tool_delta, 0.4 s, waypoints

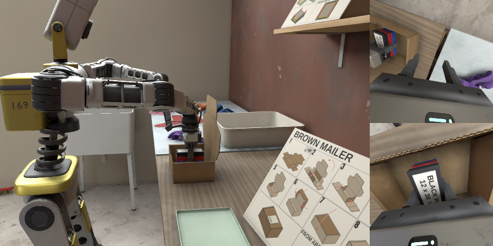R 18 434 1161, -1 100 -1, -12 1 99, 46. L -75 334 1366, 18 96 -22, -17 25 95, 60. Base. Camera 484, 0 23 97, 100 0 0

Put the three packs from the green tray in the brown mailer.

R500499533499499500496 L500500500500500500500
